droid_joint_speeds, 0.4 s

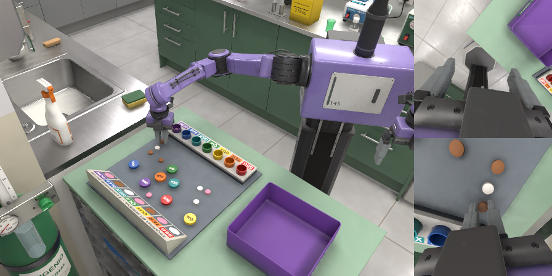R joints 116 126 70 96 -67 -115 10, 226 -676 926, -1 0 -100, 1 -100 0, 18. L joints 155 2 37 82 12 -95 65, 487 44 1206, 0 0 -100, 0 -100 0, 94. Torso joints 781. Base. Camera 1192 -340 1845, -73 -12 -67, -17 98 1

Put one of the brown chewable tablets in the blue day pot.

[-0.26, 0.32, 0.35, 0.64, 0.30, -0.27, 0.42, 0.84, 0.00, 0.00, 0.00, 0.00, 0.00, 0.00, 0.00, 0.00, -0.001, 0.000, 0.000, 0.000]
